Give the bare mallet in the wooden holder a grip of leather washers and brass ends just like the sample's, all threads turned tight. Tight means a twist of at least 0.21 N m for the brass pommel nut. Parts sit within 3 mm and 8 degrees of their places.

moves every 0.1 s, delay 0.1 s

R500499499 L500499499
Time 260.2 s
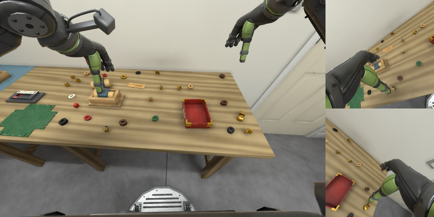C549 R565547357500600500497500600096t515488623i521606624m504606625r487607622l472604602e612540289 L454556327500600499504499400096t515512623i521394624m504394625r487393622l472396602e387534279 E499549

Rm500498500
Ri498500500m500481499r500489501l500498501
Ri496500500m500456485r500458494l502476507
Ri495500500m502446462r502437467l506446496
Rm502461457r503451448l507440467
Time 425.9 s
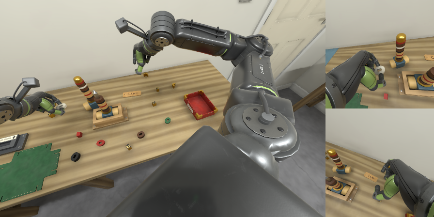C553 R471577357463592489471500596029t516517607i516578608m506543574r490540566l479539560e571551341 L397599322530592525564500423013t517474607i518435608m506456566r490459559l478459553e382558215 E459553

L533470508500517500500
L533474508500517500500
L533478508500515500500
L530484507500512500500
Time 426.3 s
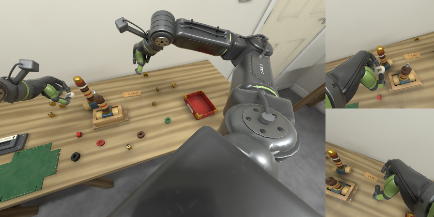C553 R471576357463592489471500596029t516517607i516578608m506543574r490540566l479539560e571552341 L412587326535592516542500409013t517474607i518435608m506456566r490459559l478459553e383552221 E459553

L524490506500509500500
R500499498 L517495503500506499500
L510497501
L505498500e501495503
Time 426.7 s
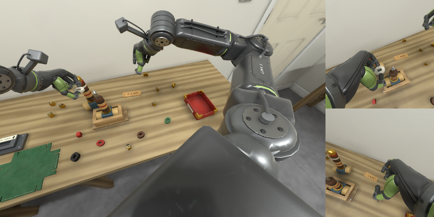C553 R471577357463592489471500596029t516517607i516578608m506543574r490540566l479539560e571551341 L421583328537592512531500405013t517474607i518435608m506456566r490459559l478459553e385551227 E459553

Le501496502
hold
hold
hold
L505499500
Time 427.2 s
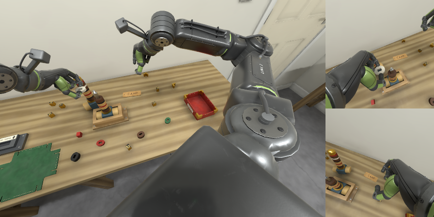C553 R471577357463592489471500596029t516517607i516578608m506543574r490540566l479539560e571552341 L422583329537592512531500405013t517474607i518435608m506456566r490459559l478459553e386550228 E459553

L511500501
L516500502500501500500
L519500503
L517500503
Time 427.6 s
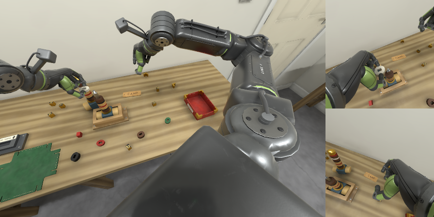C553 R471577357463592489471500596029t516517607i516578608m506543574r490540566l479539560e571552341 L426583330538592512530500405013t517474607i518435608m506456566r490459559l478459553e387550230 E459553

L512500501
L506502500
L502505499
L500508498
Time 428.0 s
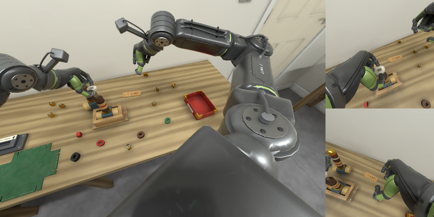C553 R471577357463592489471500596029t516517607i516578608m506543574r490540566l479539560e571552341 L432584331537592511530500405013t517474607i518435608m506456566r490459559l478459553e388550233 E459553

L500509498
L500511499
L500513499
L500516498
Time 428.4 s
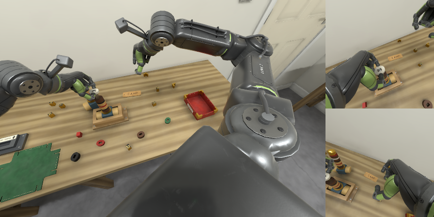C553 R471577356463592489471500596029t516517607i516578608m506543574r490540566l479539560e571552341 L432589331538592511530500405013t517474607i518435608m506456566r490459559l478459553e388553233 E459553

L500516498
L500511499
L500506499e500500500
hold
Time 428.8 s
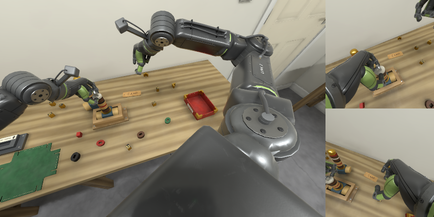C553 R471577357463592489471500596029t516517607i516578608m506543574r490540566l479539560e571552341 L432595331538592511530499405013t517474607i518435608m506456566r490459559l478459553e389557233 E459553

hold
L500499498
hold
Li500504498
Lt500499500i500501500
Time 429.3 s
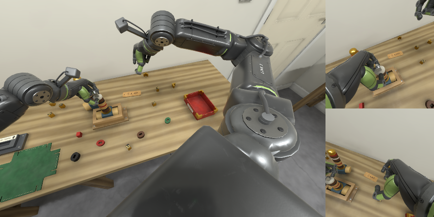C553 R471576357463592489471500596029t516517607i516578608m506543574r490540566l479539560e571552341 L432596331538592512530500405013t517474607i518435608m506456566r490459559l478459553e388556232 E459553

Lt500501500i500499500
Lt499504500i500497500
Lt499506500i500495500
Lt498510501i499488499m500501504r500500502l500500502
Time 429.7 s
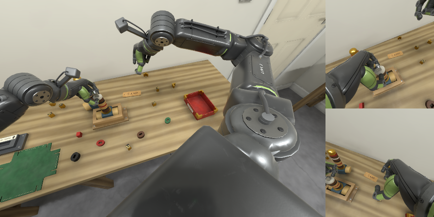C553 R471576357463592489471500596029t516517607i516578608m506543574r490540566l479539560e571552341 L432596331538592512530500405016t517475607i517433609m506456566r490459559l478459553e388556232 E459553

Lt499507500i499491499m500500506r500500504l500500503
Lt499503500m500500506l500500503
Lt500500499m500500504r500499503
Lr500500502l500500502
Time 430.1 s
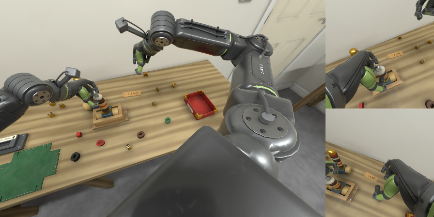C553 R471577357463592489471500596029t516517607i516578608m506543574r490540566l479539560e571552341 L432596331538592512530500405030t516484607i516422608m506456571r490459562l478459556e388556232 E459553

Lm500500502r500500502
Lm500500501r500500502
Lr500500502
Lr500501501l501501501
Lr500501501
L499498498t500499500i500501500l501501502
L493496497t500497500i500503499m500500499r500500499l501501500
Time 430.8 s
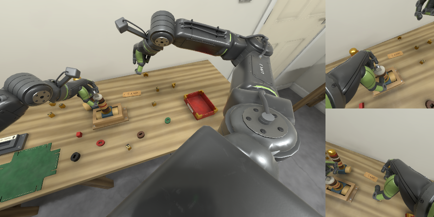C553 R471577357463592489471500596029t516517607i516578608m506543574r490540566l479539560e571552341 L432596331538592512530500405029t516483607i516422608m506456574r490460566l479460559e388556232 E459553

L487493495t500499500i499500500m500500501r501500500l500501501
L485486492t500497499i500503499m500500499r500500499l500500499
L487477489500499500500t501500500i500501500m500500501r500500501l500500501
L497469486500498500500t500501500
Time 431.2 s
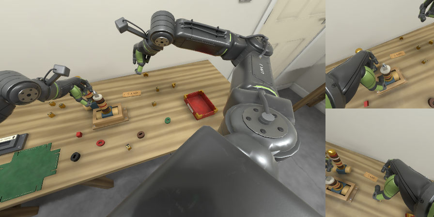C553 R471577356463592489471500596029t516517607i516578608m506543574r490540566l479539560e571552341 L427592329538592512531500405025t516480606i516425607m506456574r490460566l479461559e387555230 E459553

L510465483500497500500
L524471480500497501500
L535480479500497500500e502484503
L542494479500497500500e503489506
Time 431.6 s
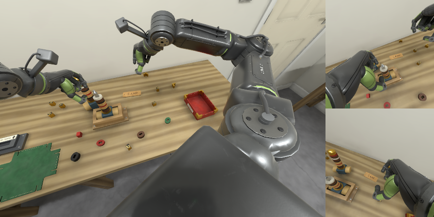C553 R471577357463592489471500596029t516517607i516578608m506543574r490540566l479539560e571552341 L433579322536592514535500406026t516482606i516425607m506456575r490460567l479461560e385548227 E459553

L545505479500497500500
L545515480500497500500
L543523482500497499500
L539530484500496499500
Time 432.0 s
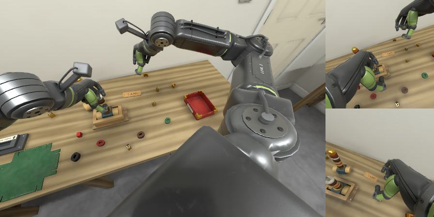C553 R471577357463592489471500596029t516517607i516578608m506543574r490540566l479539560e571552341 L452583314535592516540501408026t516482606i516425607m506456575r490460567l479461560e387546231 E459553

L535535486500496500500e514518522
L530540488500497500500e515523520
L525543489500497500500e514529516
L520545491500497500500e513531512
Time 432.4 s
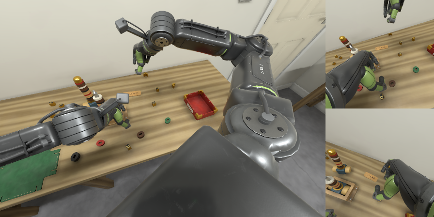C553 R471577357463592489471500596029t516517607i516578608m506543574r490540566l479539560e571552341 L467600309535592518545500410026t516482606i516425607m506456575r490460567l479461560e393555240 E459553

L516547493500497500500e514533509
L511544495500497500500e512530505
L507539496500497500500
L504531497
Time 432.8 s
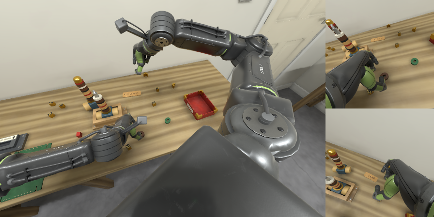C553 R471577357463592489471500596029t516517607i516578608m506543574r490540566l479539560e571552341 L473620307534592519549500413026t516482606i516425607m506456575r490460567l479461560e399568244 E459553

L502522498500499500500
L500513498
L500507498
L500503499
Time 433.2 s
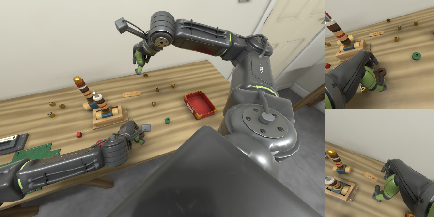C553 R471577357463592489471500596029t516517607i516578608m506543574r490540566l479539560e571552341 L474629307533592519550500413026t516482606i516425607m506456575r490460567l479461560e401576244 E459553

L500500499
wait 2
L500503500500499500500
L500507501500498499500
L500510501e503504501
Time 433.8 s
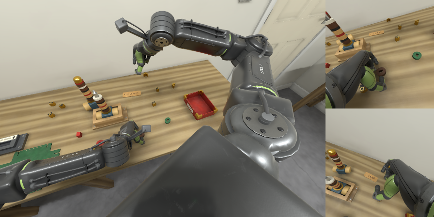C553 R471577357463592489471500596029t516517607i516578608m506543574r490540566l479539560e571552341 L474630307533592520551500414026t516482606i516425607m506456575r490460567l479461560e401577243 E459553

L500510500500499500500
L500507500
L500505499
hold
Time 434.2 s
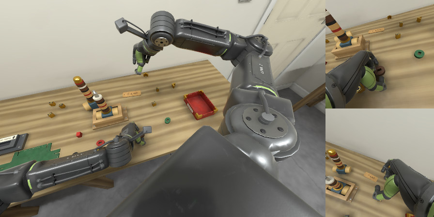C553 R471577357463592489471500596029t516517607i516578608m506543574r490540566l479539560e571552341 L474634308533592520552500415026t516482606i516425607m506456575r490460567l479461560e402579243 E459553

hold
hold
Lt501495500i501505500
hold
Li501505500
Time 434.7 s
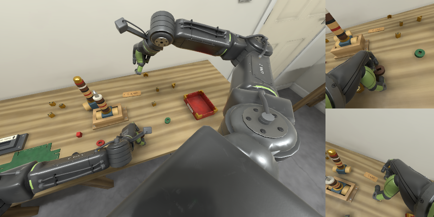C553 R471577357463592489471500596029t516517607i516578608m506543574r490540566l479539560e571552341 L474635308533592520552500415024t516481606i517426607m506456575r490460567l479461560e403580243 E459553

Li500504501
Lt500499500i500504501
Lt500497500i500505500
Lt501496500i501505500
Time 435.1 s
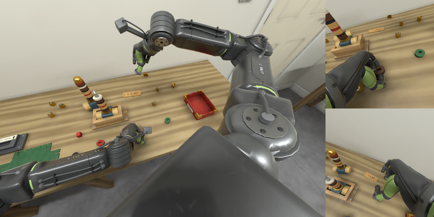C553 R471577357463592489471500596029t516517607i516578608m506543574r490540566l479539560e571552341 L474635308533592520552500415017t517477606i517432608m506456575r490460567l479461560e403580243 E459553

Lt500500499i500501500
Lt500498499i501503498m500500499r500500499l500500499
Lt500495498i501506497m500500497r500500497l501500497
Lt500493498i501507497
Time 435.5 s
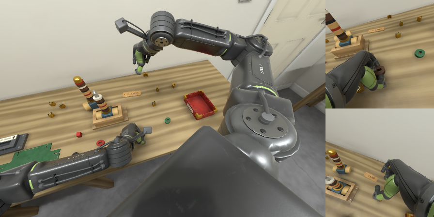C553 R471577357463592489471500596029t516517607i516578608m506543574r490540566l479539560e571552341 L474635308533592520552500415015t517476606i518435608m506456574r490460566l479461560e403580243 E459553

Li501507497m500500497r500500497l501499497
Lt500493498i501509497m500500497r500500497l501500497
Lm500500497r500500497l500500498
L499496499m500500497r500500497l500500498
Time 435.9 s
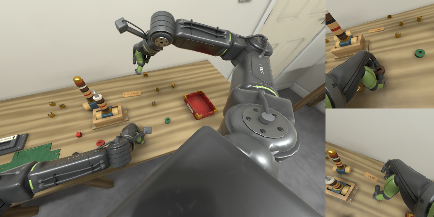C553 R471577357463592489471500596029t516517607i516578608m506543574r490540566l479539560e571552341 L474635308533592520552500415013t517473607i517435608m506456570r490460562l479461555e403580243 E459553

L499491499
L499483499i502509496m500500497r500499497l500499498
L498473500501501500500e495482504
L496463501501503500500m500500497r500499498l500499498
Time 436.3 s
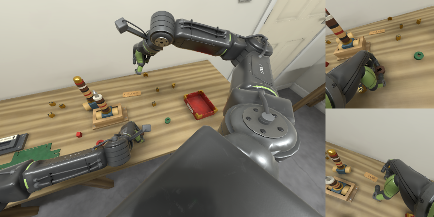C553 R471577357463592489471500596029t516517607i516578608m506543574r490540566l479539560e571552341 L474630308534592520552500415013t517473607i518435608m506456566r490459559l479460553e402578243 E459553

L494456502500503500500
L490453503499503500500m500499498r499499498l500499499
L486452504500504500500e488465496
L482453506500504500500e486463492
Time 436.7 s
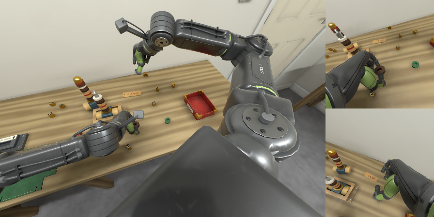C553 R471577357463592489471500596029t516517607i516578608m506543574r490540566l479539560e571552341 L470611309535592518548500412013t517473607i518435608m506456564r490458557l478459551e398566244 E459553

L477455508500504500500
L472458511500504500500
L468462513500504500500
L464468514500504500500
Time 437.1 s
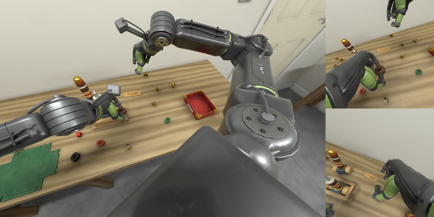C553 R471577357463592489471500596029t516517607i516578608m506543574r490540566l479539560e571552341 L460592314535592516542500409013t517473607i518435608m506455563r490458556l478459551e391552238 E459553

L461473515501503500500
L458479516501503500500
L456485517500504500500e493493486
L458491517500503500500
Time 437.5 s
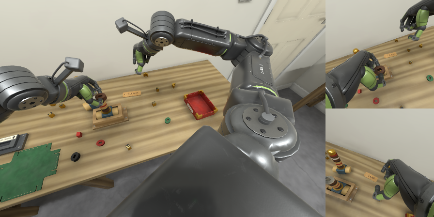C553 R471577357463592489471500596029t516517607i516578608m506543574r490540566l479539560e571552341 L442581321537592514537500407013t517473607i518435608m506455563r490458556l478459551e387546230 E459553

L461496515501503501500
L468500512
L475502509500501500500
L484502505500501500500
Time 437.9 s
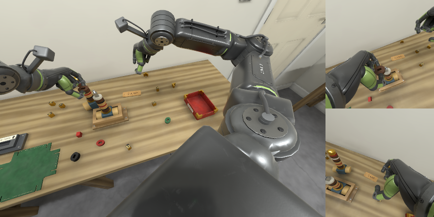C553 R471576357463592489471500596029t516517607i516578608m506543574r490540566l479539560e571551341 L426580327537592513533500406013t517473607i518435608m506455563r490458556l478459551e386546227 E459553

L491501502
L495500501
hold
hold
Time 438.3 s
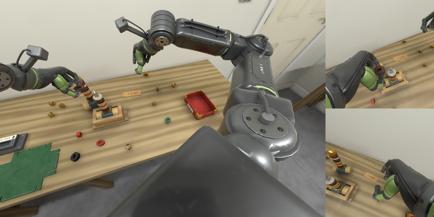C553 R471576357463592489471500596029t516517607i516578608m506543574r490540566l479539560e571551341 L422581329537592513533500405013t517473607i518435608m506455563r490458556l478459551e386547227 E459553

hold
L506499500
L513499502
L518500504
L519500504
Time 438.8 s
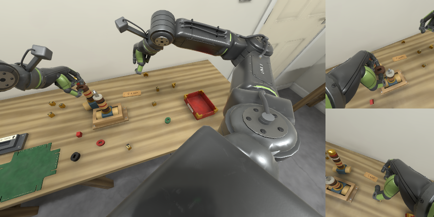C553 R471576357463592489471500596029t516517607i516578608m506543574r490540566l479539560e571551341 L425581329537592513533500405013t517473607i518435608m506455563r490458556l478459551e386547229 E459553

L515500503t501493497m500500499r500499499
L509501501
L504505500e501501502
L501508499e500502500
